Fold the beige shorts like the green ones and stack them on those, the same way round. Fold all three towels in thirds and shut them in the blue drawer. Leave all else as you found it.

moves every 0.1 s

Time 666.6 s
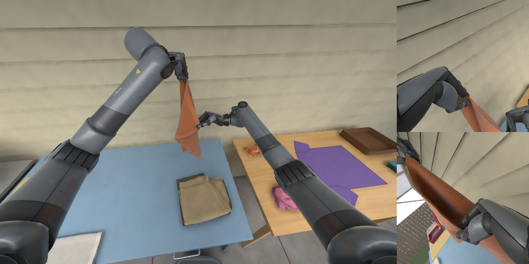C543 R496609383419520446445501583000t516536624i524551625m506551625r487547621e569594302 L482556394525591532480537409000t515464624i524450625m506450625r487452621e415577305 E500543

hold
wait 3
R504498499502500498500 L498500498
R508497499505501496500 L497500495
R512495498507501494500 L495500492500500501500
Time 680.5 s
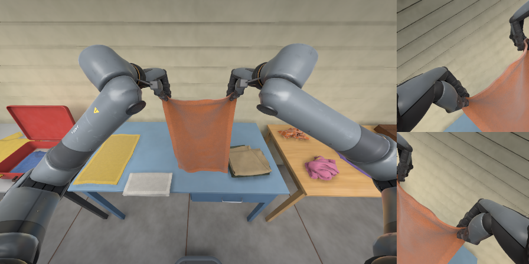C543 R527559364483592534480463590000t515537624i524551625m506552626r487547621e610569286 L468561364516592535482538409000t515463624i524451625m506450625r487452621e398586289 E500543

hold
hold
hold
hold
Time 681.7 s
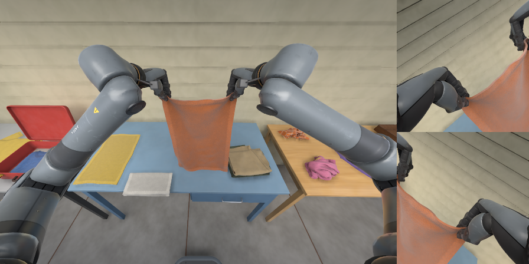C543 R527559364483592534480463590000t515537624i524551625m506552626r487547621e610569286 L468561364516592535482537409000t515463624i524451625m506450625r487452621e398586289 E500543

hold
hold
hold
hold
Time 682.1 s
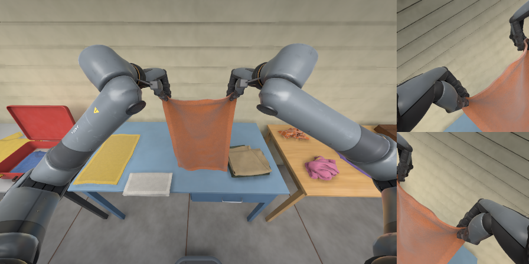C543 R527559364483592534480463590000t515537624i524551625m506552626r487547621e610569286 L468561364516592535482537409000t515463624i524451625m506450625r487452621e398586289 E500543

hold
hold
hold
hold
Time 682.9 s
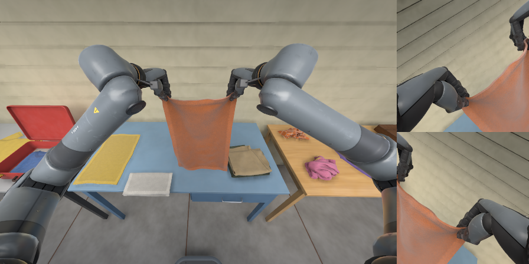C543 R527559364483592534480463590000t515537624i524551625m506552626r487547621e610569286 L468561364516592535482537409000t515463624i524451625m506450625r487452621e398586289 E500543

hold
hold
R500498509 L500498509
R500497519 L499496520
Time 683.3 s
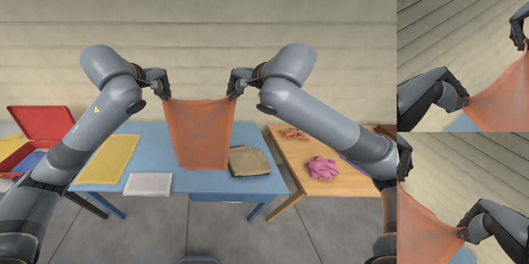C543 R527559366483592534480462590000t515537624i524551625m506552626r487547621e609569287 L468560365516592535482538409000t515463624i524451625m506450625r487452621e399586290 E500543

R500496531500501499500 L499495533
R500495541 L499494542
R500494545 L498494546500501501500
R500494544501501500500 L498494546501501501500
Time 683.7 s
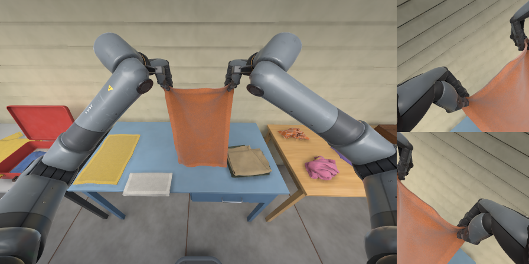C543 R527557381484593534480463591000t515537624i524551625m506552626r487547621e603567295 L467558381515593534481536409000t515463624i524451625m506450625r487452621e403581296 E500543

R501494543 L499492545
R501494542501501499500 L500492543
R501494542 L500493543
R501494543502501500500 L500494544502500500500
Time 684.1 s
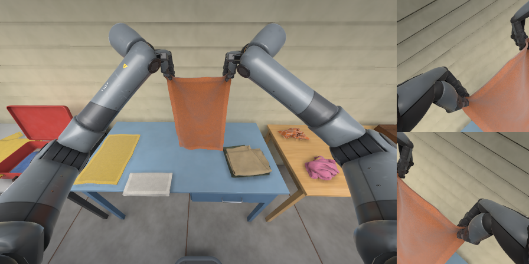C543 R527554401486593534481463591000t515537624i524551625m506552626r487547621e593564304 L467555401515593534480537409000t515463624i524451625m506450625r487452621e411574304 E500543

R501495544 L499495545503500500500
R501496545502500500500 L500495546
R501496545503500500500 L500495545502499499500
R502496543 L500494543503499499500
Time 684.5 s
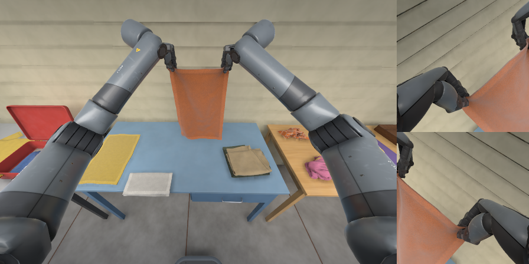C543 R527552420485592536481462590000t515537624i524551625m506552626r487547621e580558310 L466554420515592536480538410000t515463624i524451625m506450625r487452621e422564310 E500543

R502496534502500501500 L500496534
R501497523 L501496524
R501498511502501500500 L500497512
R501498503 L500498503
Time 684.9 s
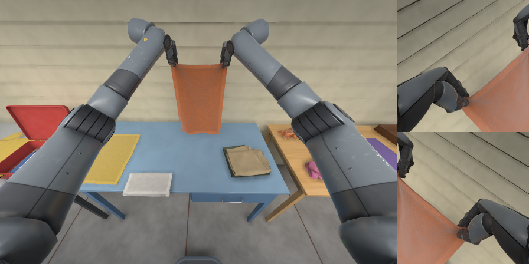C543 R527551431485591537481460590000t515537624i524551625m506552626r487547621e570553314 L466552432516591537480540410000t515463624i524451625m506450625r487452621e432556313 E500543

hold
L500499499501500500500
hold
hold
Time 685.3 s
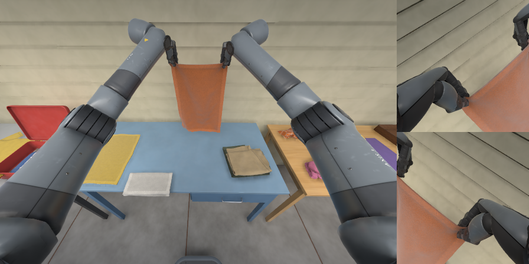C543 R527551432485591538482459590000t515537624i524551625m506552626r487547621e570553314 L466552432515591538480541411000t515463624i524451625m506450625r487452621e432556314 E500543

hold
R500499500
R500499500
hold
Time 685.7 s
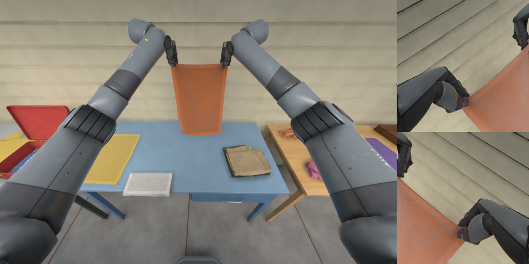C543 R528551432485591538482459590000t515537624i524551625m506552626r487547621e569553314 L466552432515591538480541411000t515463624i524451625m506450625r487452621e432556314 E500543

hold
hold
hold
hold
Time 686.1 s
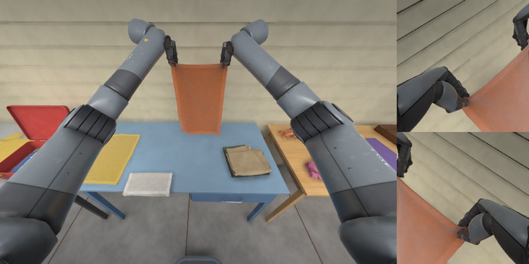C543 R527551432485591538482459590000t515537624i524551625m506552626r487547621e569553314 L466552432515591538480541411000t515463624i524451625m506450625r487452621e432556314 E500543

hold
R500500499 L500500499
R500503499e502501499 L500503499e498503499
R500509500e502507500 L500509499e498508500
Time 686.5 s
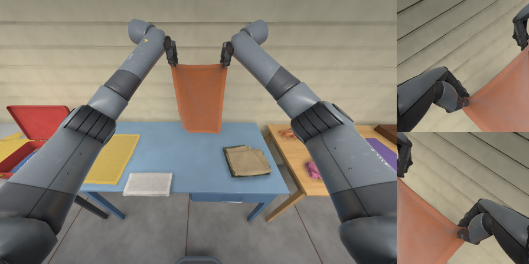C543 R527552432485591538482459590000t515537624i524551625m506552626r487547621e570553314 L466553432515591538480541411000t515463624i524451625m506450625r487452621e431556314 E500543

R500515500e501514500 L500515500e499515500
R500521500e500520500 L500521500e500521501
R500524500e501524500 L500525500e499525500
R500528500e501526500 L500528500e499527500
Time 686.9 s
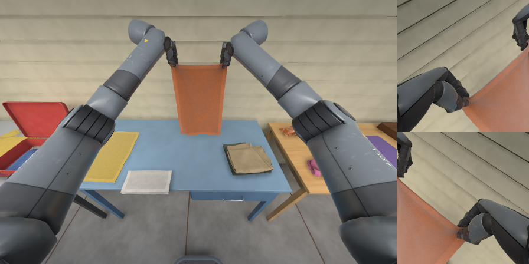C543 R527552432485591538482459590000t515537624i524551625m506552626r487547621e570553314 L466553432515591538480541411000t515463624i524451625m506450625r487452621e431556314 E500543

R501524500e501524500 L500525500e500524500
R501522499e500523500 L500522499e500523500
R500521499e500522500 L500520499e500522500
R500523499e500523500 L500522499e500523500
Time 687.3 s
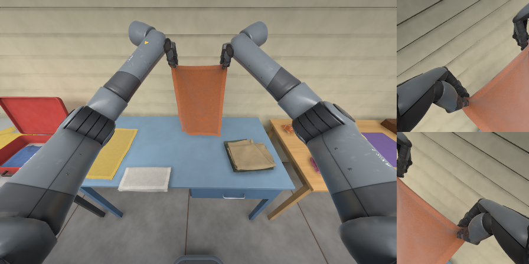C543 R527553432485591538482459590000t515537624i524551625m506552626r487547621e570553314 L466554432515591538480541411000t515463624i524451625m506450625r487452621e431557314 E500543

R500522500e500523500 L500522499e499522500
R500521500e500522500 L500522500e500522500
R500522500e500522500 L500522500e500522500
R500522499e500522500 L500522499e500523501
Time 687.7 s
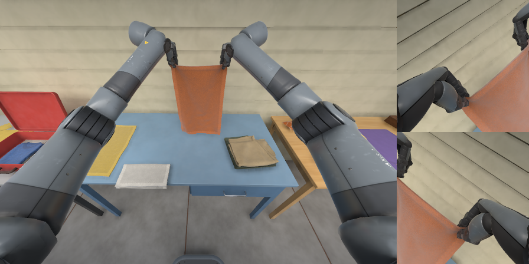C543 R527553432485591538482459590000t515537624i524551625m506552626r487547621e570553314 L466554432516591538480541411000t515463624i524451625m506450625r487452621e431557313 E500543

R500523499e500523500 L500522499e500523500
R500521499e500522500 L500521499e500521500
R500516500e500517500 L500516500e500516500
R500516500e500517500 L500516500e501517500
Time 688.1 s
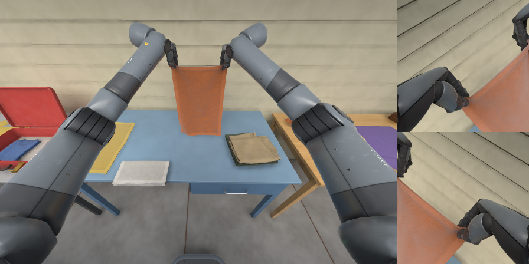C543 R527553432485591538482459590000t515537624i524551625m506552626r487547621e570554314 L466554432515591538480541411000t515463624i524451625m506450625r487452621e431557313 E500543

R500516499e499519500 L500517499e501519500
R500513499e499516500 L500514499e501516501
R500507500e499509500 L500507500e502509500
Le500502500
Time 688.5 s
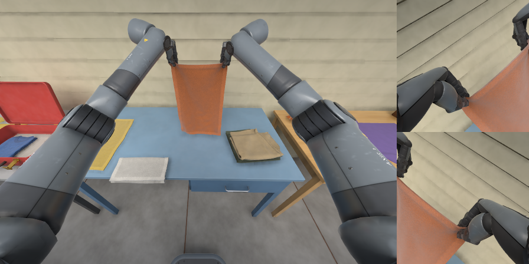C543 R527551432485591538482460590000t515537624i524551625m506552626r487547621e570552314 L466552432516591538480541411000t515463624i524451625m506450625r487452621e431556314 E500543

hold
R500500498
hold
hold
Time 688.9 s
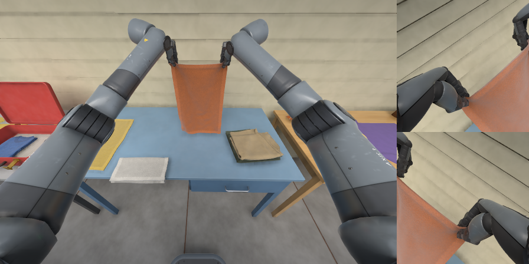C543 R527551432485591538482459590000t515537624i524551625m506552626r487547621e570552314 L466552432516591538480541411000t515463624i524451625m506450625r487452621e431556314 E500543

hold
hold
hold
hold
